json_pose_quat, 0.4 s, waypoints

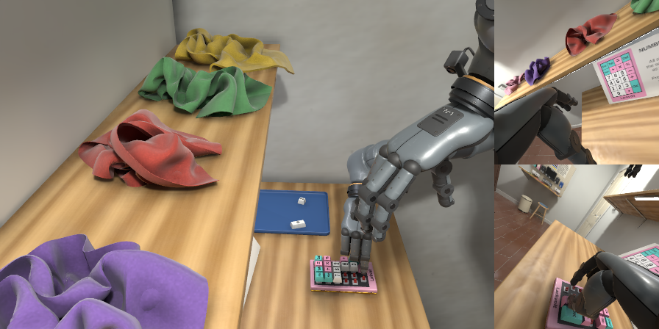R 358 -277 51, 10 19 -98, 63 74 21, 6, tips 17 32 122, 25 65 125, 6 44 75, -13 40 67. L 495 1 395, 0 0 -100, -100 0 0, 96, tips 17 13 122, 29 -106 123, 6 -107 125, -18 -107 121. Camera 825 400 715, -27 -84 -47, -95 32 -3
{"right": {"position": [0.358, -0.277, 0.051], "rotation": [0.015, 0.341, 0.934, 0.108], "gripper": 0.006, "thumb": [0.017, 0.032, 0.122], "index": [0.025, 0.065, 0.125], "middle": [0.006, 0.044, 0.075], "ring": [-0.013, 0.040, 0.067]}, "left": {"position": [0.495, 0.001, 0.395], "rotation": [0.001, -0.707, 0.707, -0.002], "gripper": 0.096, "thumb": [0.017, 0.013, 0.122], "index": [0.029, -0.106, 0.123], "middle": [0.006, -0.107, 0.125], "ring": [-0.018, -0.107, 0.121]}}

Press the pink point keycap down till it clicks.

{"right": {"position": [0.361, -0.274, 0.044], "rotation": [0.011, 0.340, 0.934, 0.111], "gripper": 0.012, "thumb": [0.017, 0.026, 0.125], "middle": [0.006, 0.044, 0.074]}, "left": {"position": [0.499, 0.001, 0.393], "rotation": [0.000, -0.707, 0.707, 0.000]}}
